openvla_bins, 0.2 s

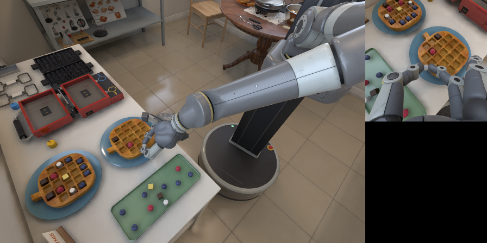R -129 81 636, -67 42 61, 6 -79 61, 9, tips 0 -17 176, 30 109 169, 0 15 178, -30 109 169. Camera 635, 5 -61 -79

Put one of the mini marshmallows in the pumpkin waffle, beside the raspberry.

117 121 137 128 120 118 0 128 128 128 128 128 128 128 128 128 128 128 128
